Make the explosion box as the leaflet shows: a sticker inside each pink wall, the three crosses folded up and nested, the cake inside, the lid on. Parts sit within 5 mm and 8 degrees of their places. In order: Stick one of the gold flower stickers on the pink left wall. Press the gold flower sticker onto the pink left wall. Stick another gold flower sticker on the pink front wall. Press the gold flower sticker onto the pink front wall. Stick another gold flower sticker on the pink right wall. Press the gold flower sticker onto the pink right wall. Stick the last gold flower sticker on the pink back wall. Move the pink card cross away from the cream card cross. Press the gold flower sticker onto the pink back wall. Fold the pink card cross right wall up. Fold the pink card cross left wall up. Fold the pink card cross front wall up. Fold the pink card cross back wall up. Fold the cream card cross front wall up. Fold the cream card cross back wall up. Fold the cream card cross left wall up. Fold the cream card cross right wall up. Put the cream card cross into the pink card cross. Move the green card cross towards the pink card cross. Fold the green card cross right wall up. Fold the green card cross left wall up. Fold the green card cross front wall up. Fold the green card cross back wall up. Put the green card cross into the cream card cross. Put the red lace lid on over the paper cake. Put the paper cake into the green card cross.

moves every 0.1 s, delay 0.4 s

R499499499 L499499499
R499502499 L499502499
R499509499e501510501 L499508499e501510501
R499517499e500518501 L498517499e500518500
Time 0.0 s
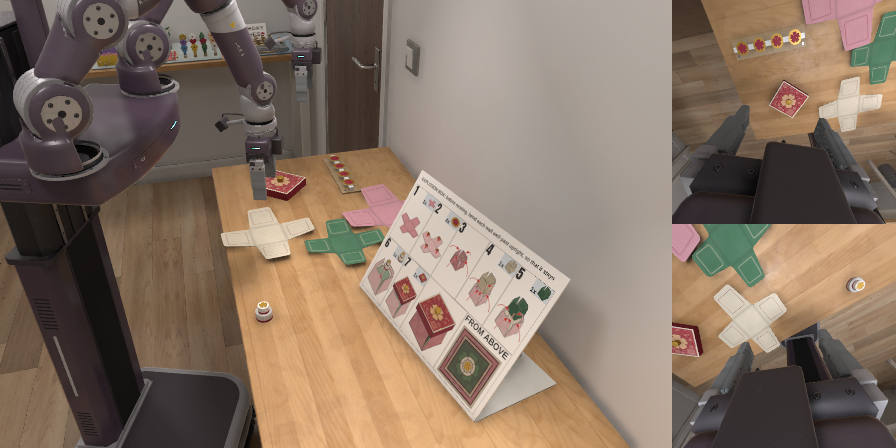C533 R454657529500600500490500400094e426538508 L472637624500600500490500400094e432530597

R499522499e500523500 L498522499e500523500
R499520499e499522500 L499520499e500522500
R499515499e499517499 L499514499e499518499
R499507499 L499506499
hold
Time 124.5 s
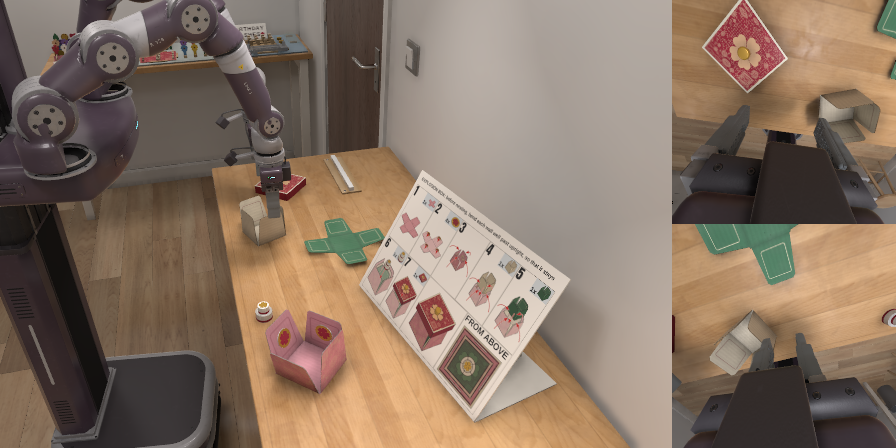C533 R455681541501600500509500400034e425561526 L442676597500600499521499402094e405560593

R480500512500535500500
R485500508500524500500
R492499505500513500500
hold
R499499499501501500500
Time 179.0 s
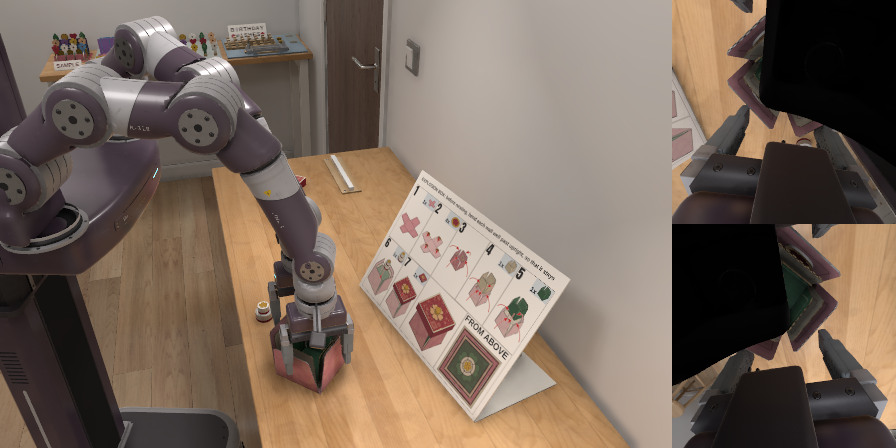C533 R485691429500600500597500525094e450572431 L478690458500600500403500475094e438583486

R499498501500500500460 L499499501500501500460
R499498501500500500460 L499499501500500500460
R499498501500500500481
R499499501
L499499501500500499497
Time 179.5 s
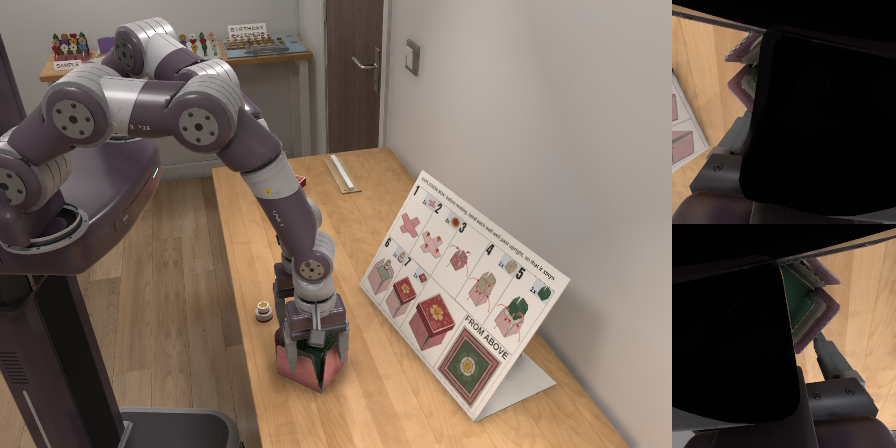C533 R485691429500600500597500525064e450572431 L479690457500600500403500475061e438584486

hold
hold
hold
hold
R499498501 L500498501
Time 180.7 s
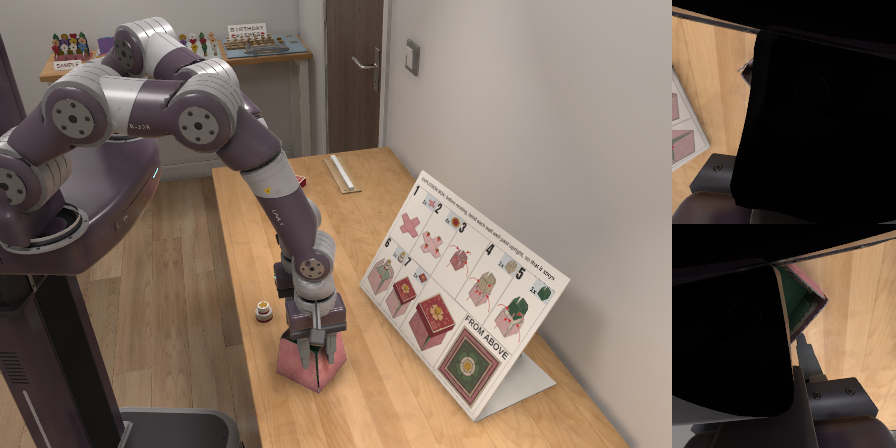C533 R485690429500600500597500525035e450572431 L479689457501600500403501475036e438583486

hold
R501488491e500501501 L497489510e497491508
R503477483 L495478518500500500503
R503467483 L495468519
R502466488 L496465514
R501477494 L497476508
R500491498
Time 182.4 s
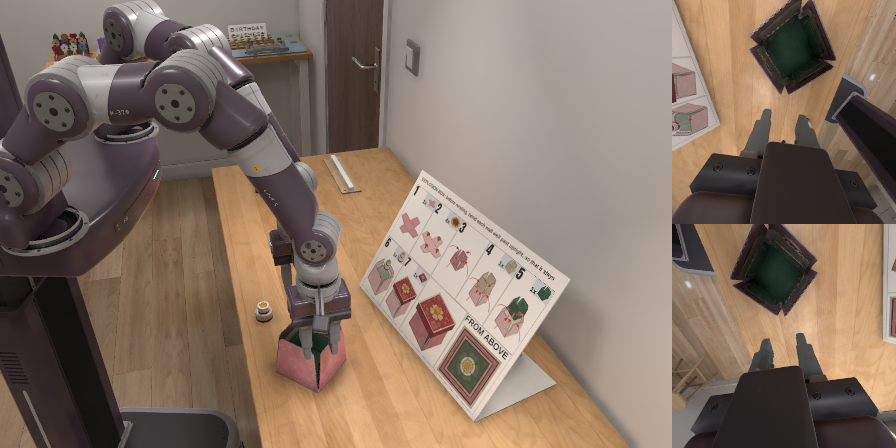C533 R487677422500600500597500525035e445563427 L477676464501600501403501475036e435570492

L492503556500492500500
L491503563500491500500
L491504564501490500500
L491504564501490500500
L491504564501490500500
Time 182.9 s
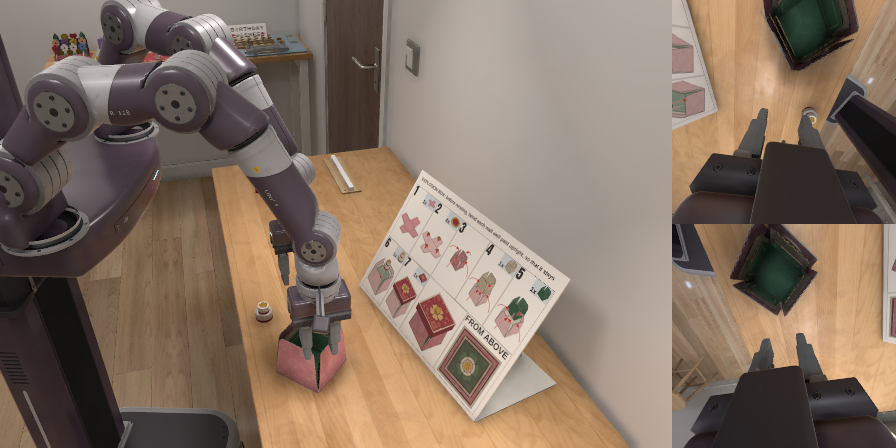C533 R487677422500600500597500525035e445563427 L475677477501600500405500468045e435567497

L491504564501490500500
L491504564501490500500
L490504565501490501500
L491504564501490500500
L491504564501490500500
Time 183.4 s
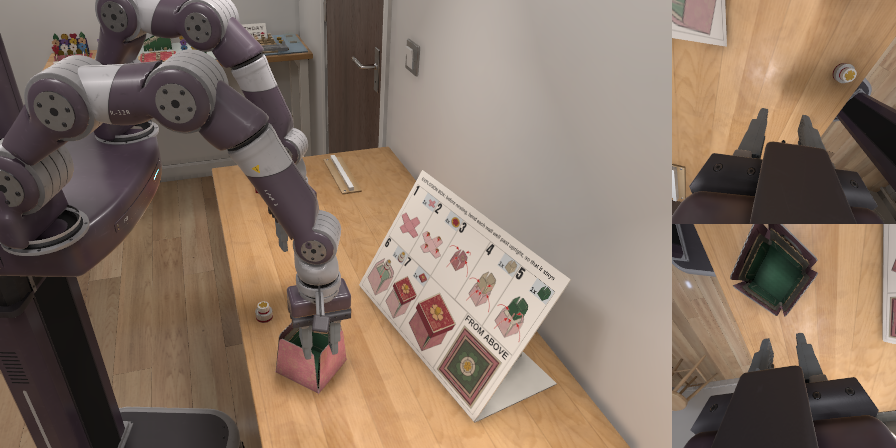C533 R487677422500600500597500525035e445563427 L471680512501600499413500451045e436562519

L491504564501490500500
L491504564502491500500
L491504564502491500500
L491504564501490500500
Re504498500 L491504564501490501500e496506523
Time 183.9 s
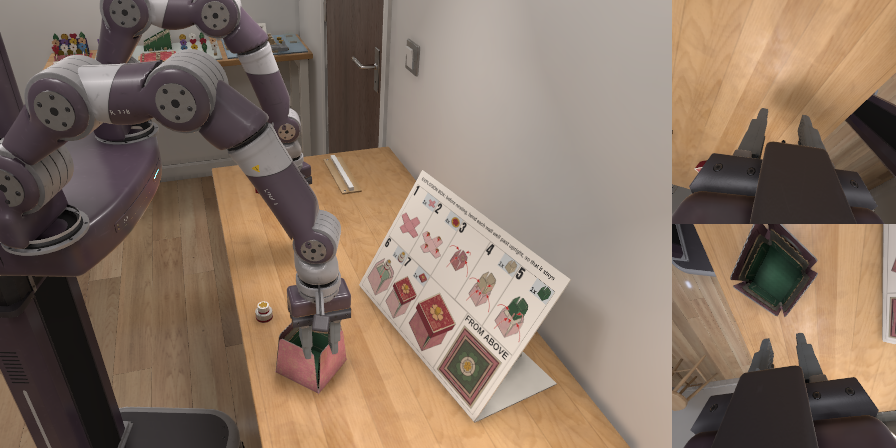C533 R487677422500600500597500525035e445563427 L466682542501600499422500438045e436562536

L491504564502490500500e490514536
L491504564501490500500
L491505564501490500500
L492503564501490500500
L491504563501490500500
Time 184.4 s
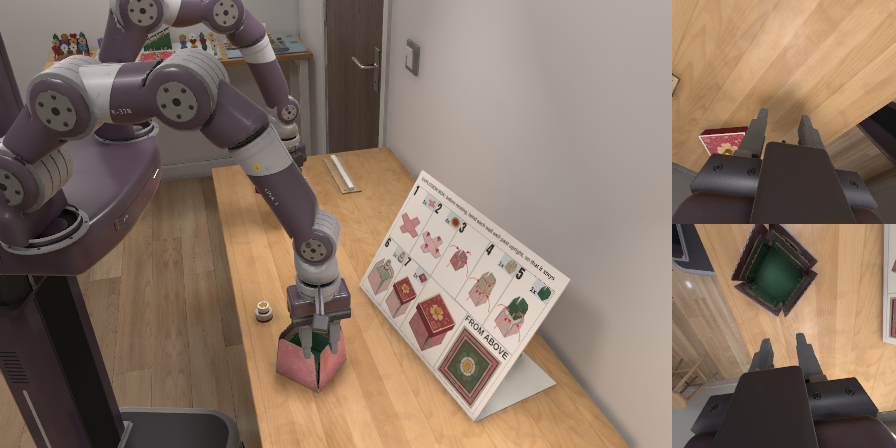C533 R487677423500600500597500525035e446563427 L462684575500600500433500425045e433565556

L491503561502491500500
L493502550502492500500
L495501535501494500500
L497500519
hold
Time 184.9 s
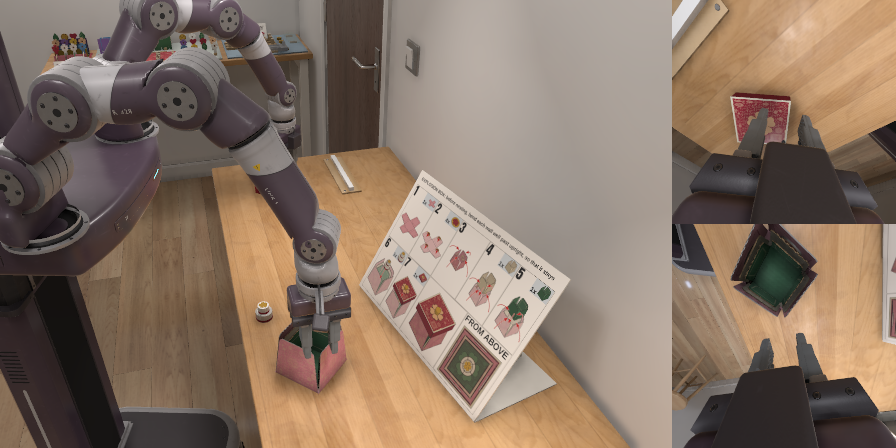C533 R487677423500600500597500525035e446562427 L457687607501600499448499415045e428574575

L499499501
L499499500501500500500
hold
hold
L500499499
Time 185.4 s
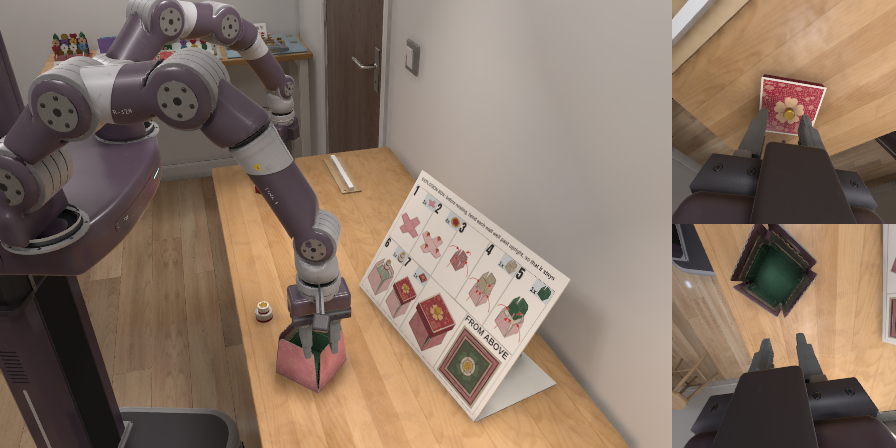C533 R487677423500600500597500525035e446563427 L456688620501600500454500411045e426579583

hold
hold
hold
L499498498
L499498497
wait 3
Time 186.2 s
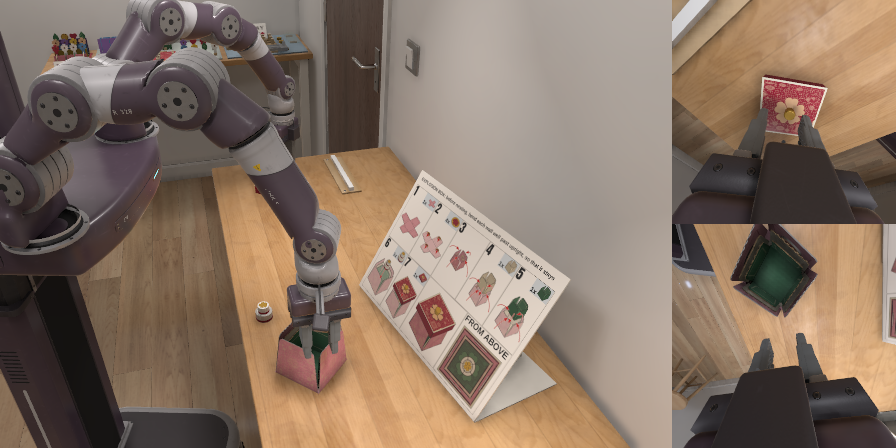C533 R487677423500600500597500525035e446563427 L456688620501600500454500411045e426580583

L495507498500499500500
L491515497
L489522496500499501500
L490524497
L493520497501499500500
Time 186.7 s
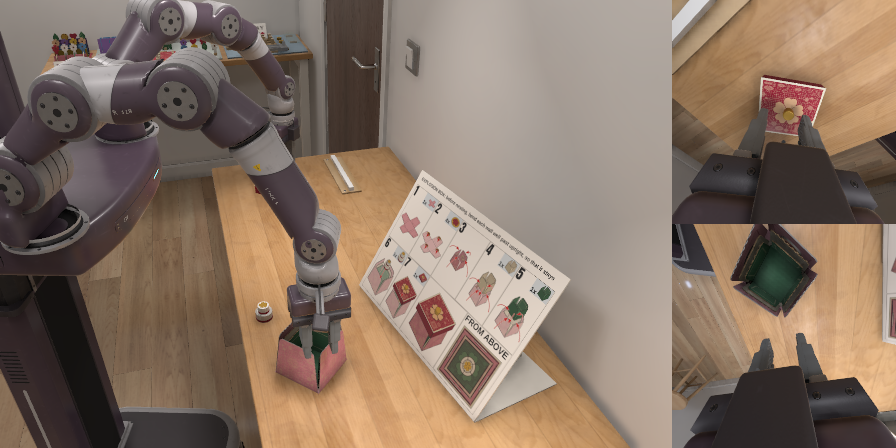C533 R487677423500600500597500525035e446563427 L456688620501600500454501411045e426579583

L497513498
L499505499
L499501499
hold
hold
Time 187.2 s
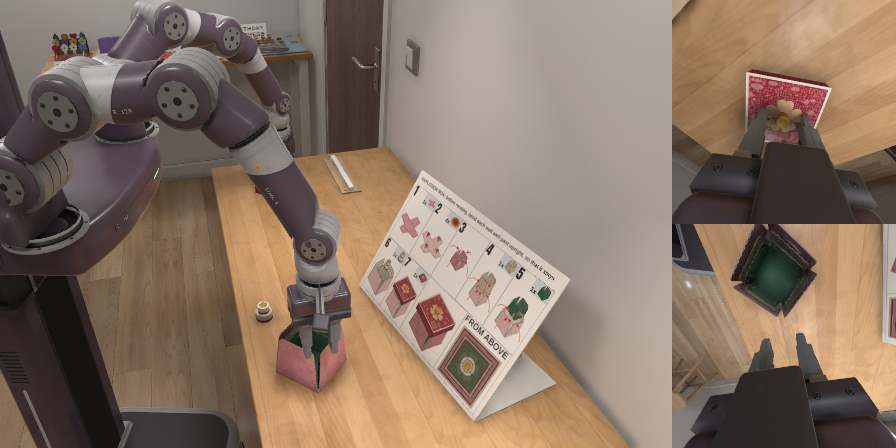C533 R487677423500600500597500525035e446563427 L452699618500600500455500411045e426586584

R499499499500500500511 L499499499500500500472
hold
hold
hold
R495499505500503500500 L499492499
R489499516500508500500 L499480499500500500496
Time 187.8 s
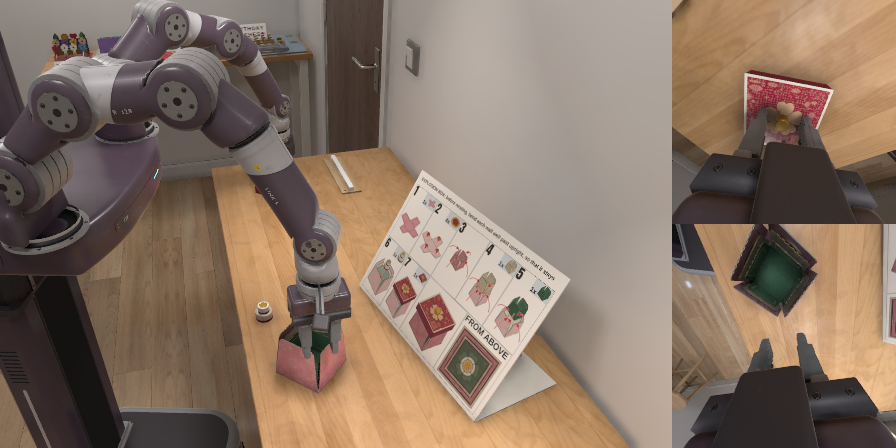C533 R487677423500600500597500525046e446563427 L452700618500600501455500411031e426588584

R482499531500516500500 L499471500
R474500545500523500500 L499469500
R469500553500527500500 L499475500
R467500556500529500500
R467503557500529500500 L500496499
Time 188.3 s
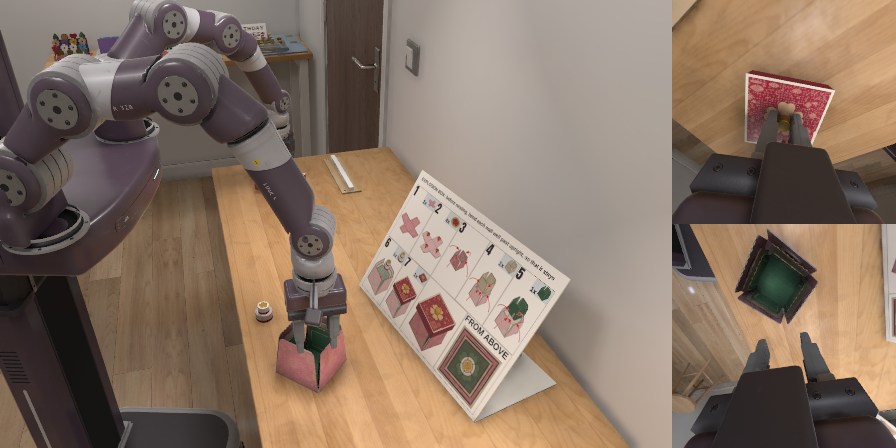C533 R485677427500600500598500517046e445561429 L452695618500600501455501410020e425585584

R468510556501530500500 L500499499
R469518553501530501500
R470525551501530501500
R474526544501527500500
R481522533501520500500
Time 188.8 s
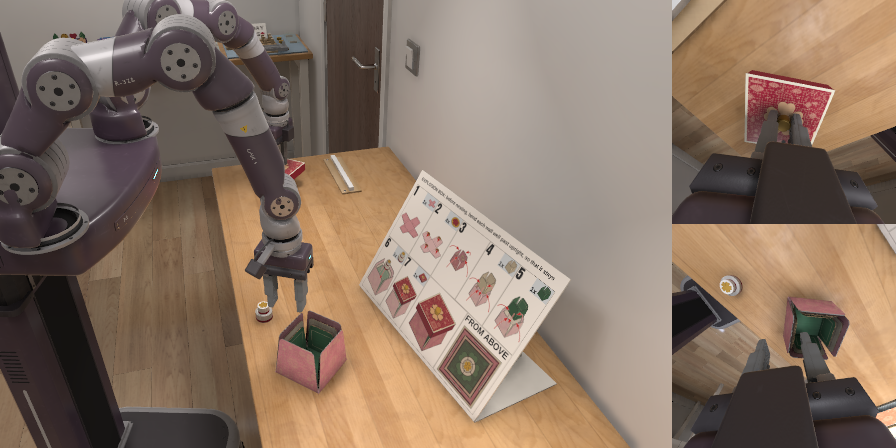C533 R469678455501600499595499469046e440557447 L452688618499600500455500410020e424577583

R487514520501512500500
R493507509501506500500
hold
hold
hold
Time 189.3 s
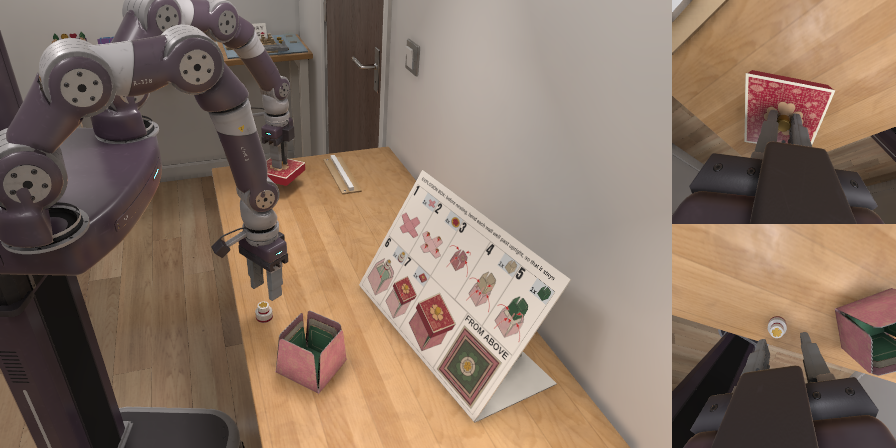C533 R457690477500600499572499430046e437565466 L452688618500600500455500411020e424577582

hold
hold
hold
R499500498
hold
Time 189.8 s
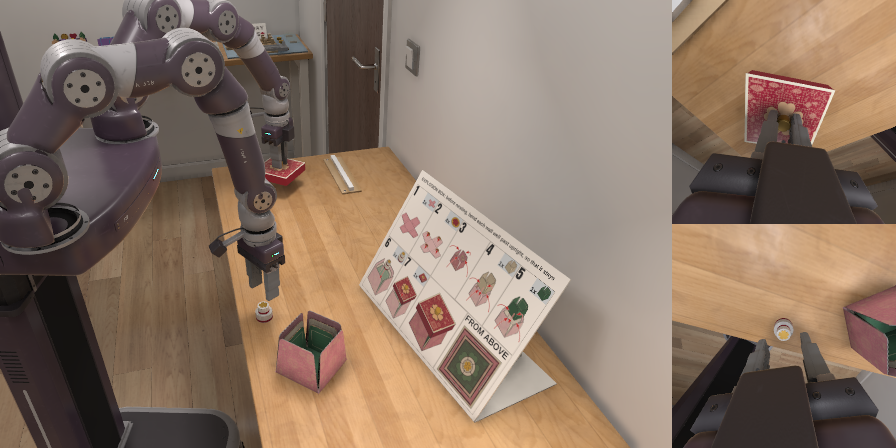C533 R456691479500600500569500428046e437566468 L452688618499600500455500411020e424577582

hold
R499499499
hold
R499500499
R498508498
R497517498
R496523498
R497524499
R497519499
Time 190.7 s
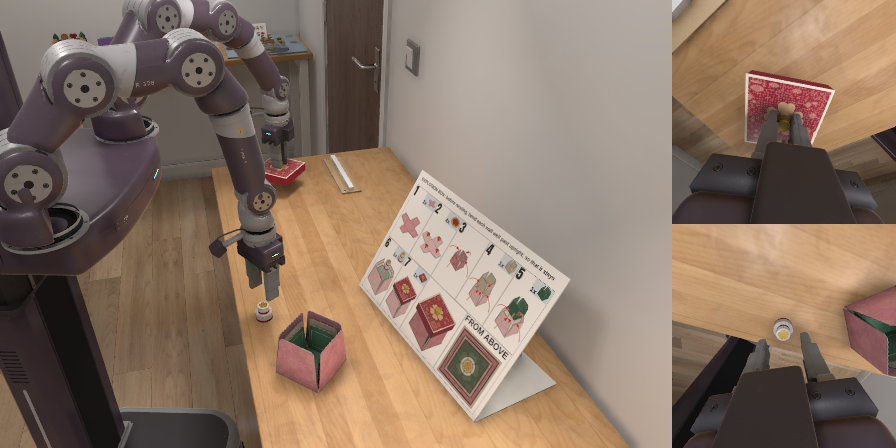C533 R456691479500600500569500428046e437567468 L452688618500600500455500411020e424577582

R498512499
R499505499
hold
hold
R499499499500500500475
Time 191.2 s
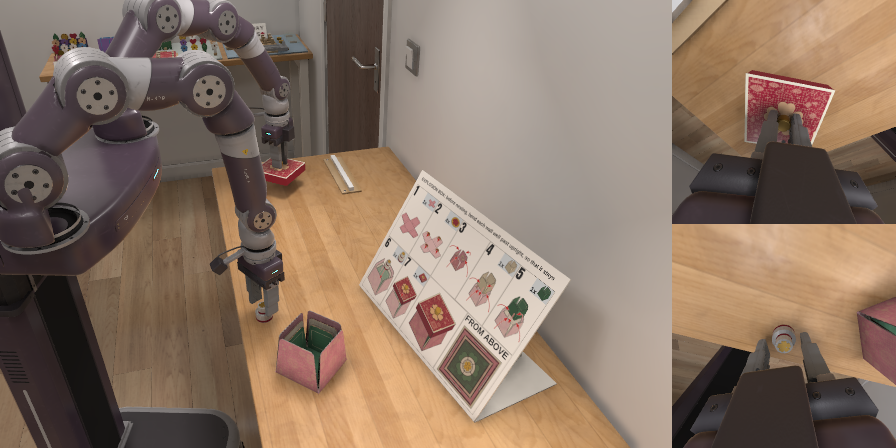C533 R455702478500600499569500428046e440576469 L452688618500600501455500411020e424577582

hold
hold
R499500499501500500496
R499497499
R499485499
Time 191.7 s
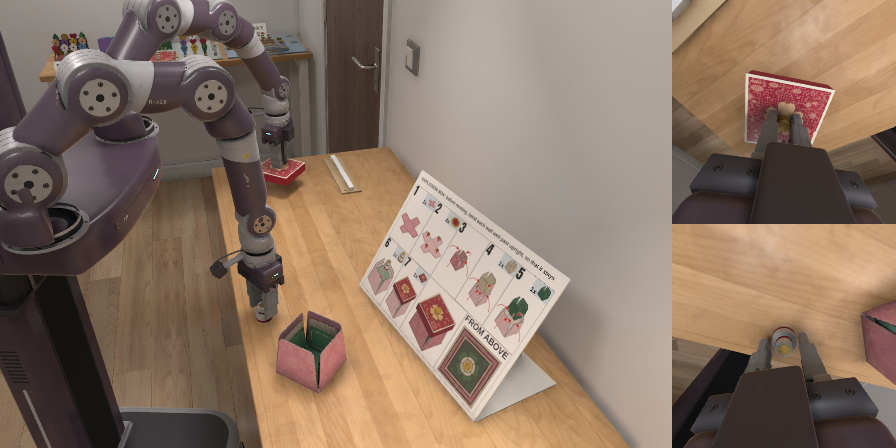C533 R455703478500600500569500428026e440577470 L452688618500600500455500411020e424577582

R502470497
R511455490500497500500
R521447481500493500500
R532450471499490500500
R541460464499488501500
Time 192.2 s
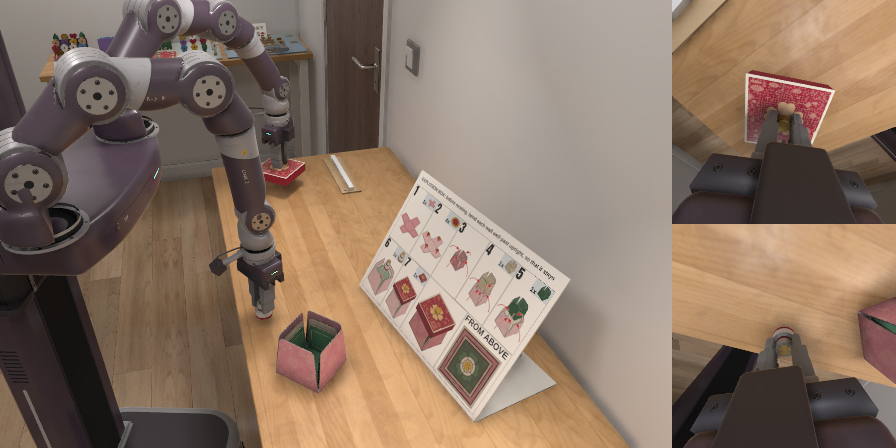C533 R455699478500600500570500428023e440575469 L452688618499600500455500411020e424577582

R548477459499488501500
R550491457499489500500
R543498463499492499500
R531499472500494499500
R517498484500496499500
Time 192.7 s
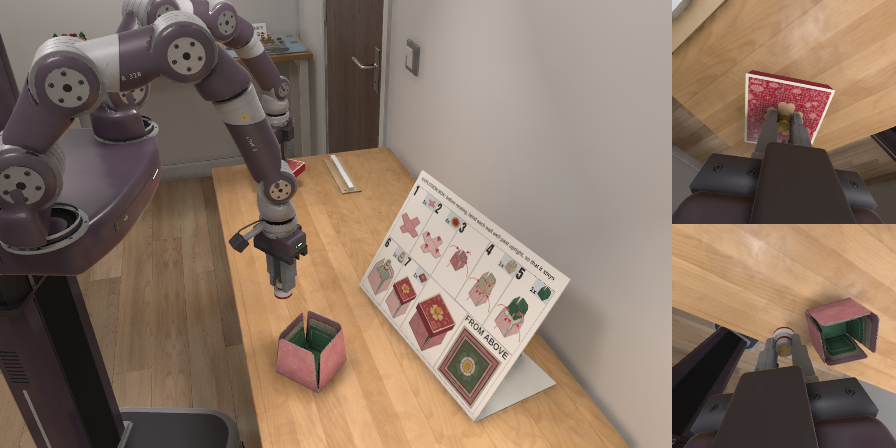C533 R470677466500600501580501440023e438558457 L452688618500600500455500411020e424577582

R506499493
hold
hold
hold
hold
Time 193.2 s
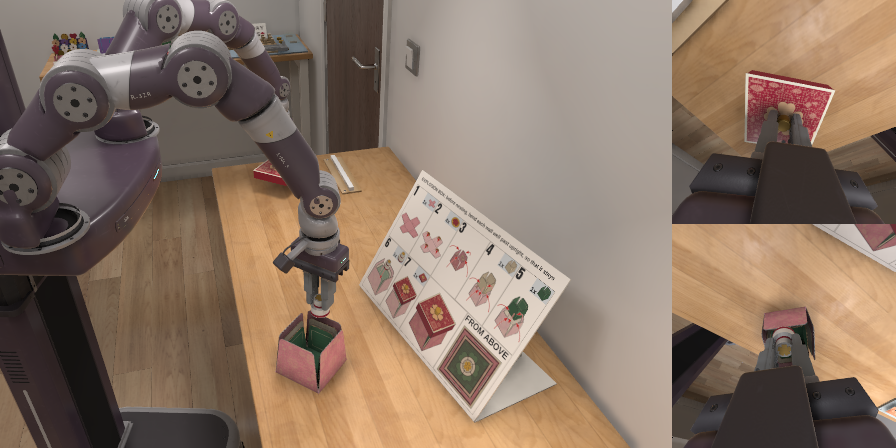C533 R487676452500600500586501449023e445562445 L452688618500600501455500411020e424577583

R492501487500501500500
R486504477500502500500
R486515477500502500500
R490527484
R495536492499501500500
R499539497
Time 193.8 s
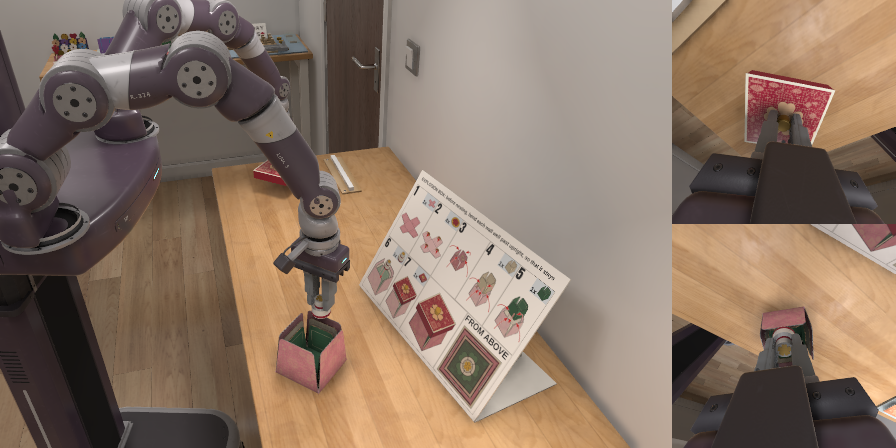C533 R485677449500600500586500449023e445561442 L452688618499600500455500411020e424577582

R500539499
R499535499
R499525499
R499514499
hold
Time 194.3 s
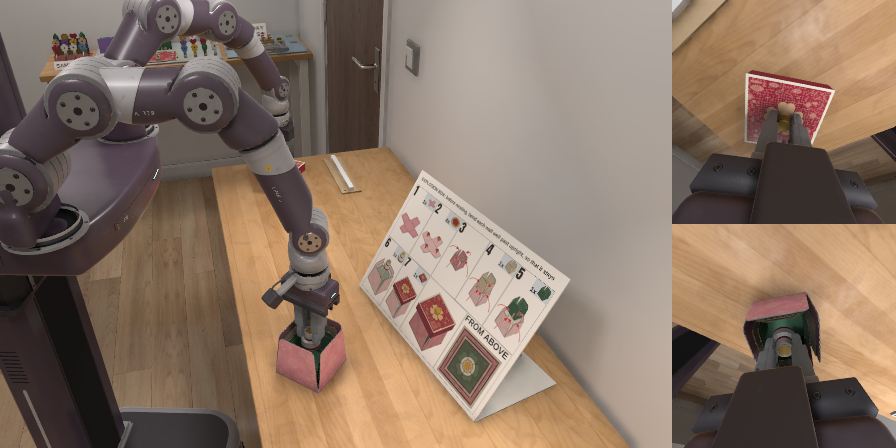C533 R482691443499600500585501447023e449571441 L452688618500600500455500411020e424577582

hold
hold
R499500500500500500510
hold
R499499499
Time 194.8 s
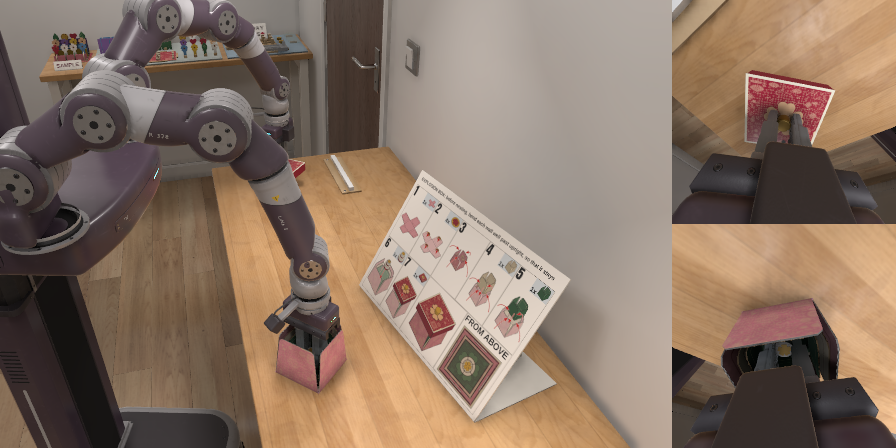C533 R482702443500600500585500447023e452581441 L452688618500600500455500411020e424577582

hold
hold
hold
R499487499 L502495486500497500500
R499473499 L505491472500493500500
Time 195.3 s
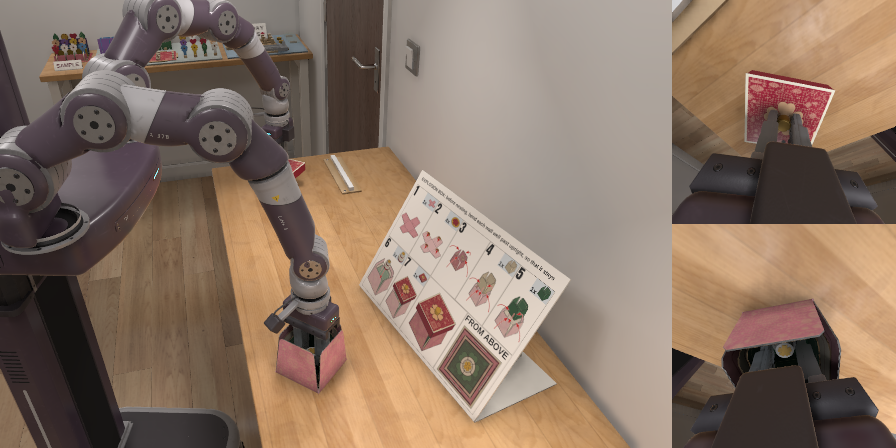C533 R482702443500600499585500447033e452581441 L452688618499600500455500411020e424577582

R499459499 L509486455500488500500
R498453499 L511483442499485500500
R494452497 L513482436499483500500
R487459494 L513484435499483500500
R470474488 L513486434499483500500
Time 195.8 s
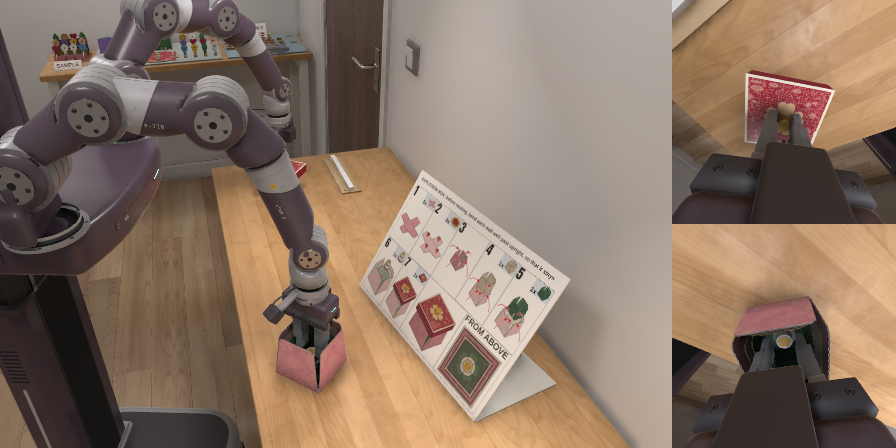C533 R482695443500600499585500447033e450577441 L454686611500600501462501408020e425574579

R452489481 L513487434499483500500
R440498477 L514488433499483499500
R437500475 L514490433498483499500
R436500475 L514493433498483500500e506495461
R439499476 L514495433498483500500e506498461
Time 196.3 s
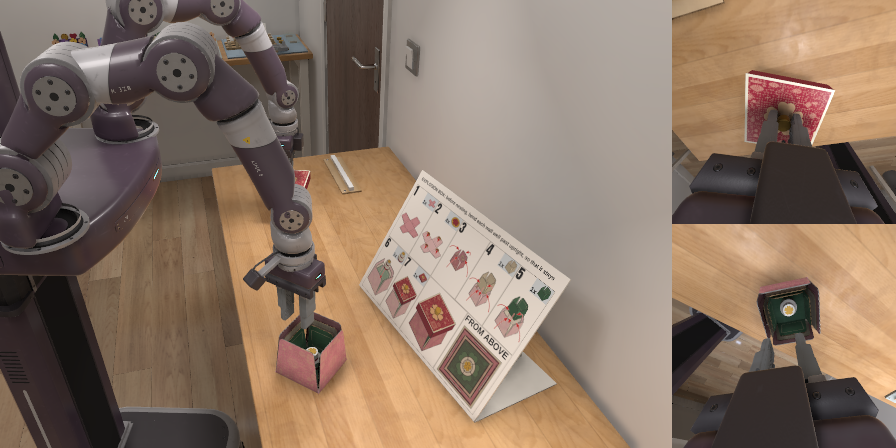C533 R474676440500600499585499447033e442557439 L461678579499600502491502400020e430562561

R449500480 L514496433499482500500e507499461
R463500486 L514497434499482500500
R480500492 L514499433498483500500
L515499433498483500500
L514500434498483500500
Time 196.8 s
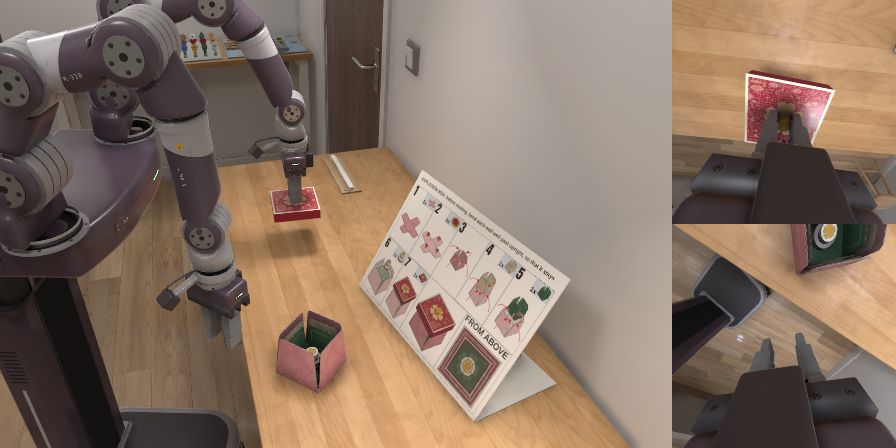C533 R441676427501600500585499447033e429549428 L470674542500600502525502403020e434557536

L514500434499483499500
L514499434499483499500
R498499500 L514499433499483500500
L514499433498483500500
L514499434499483499500
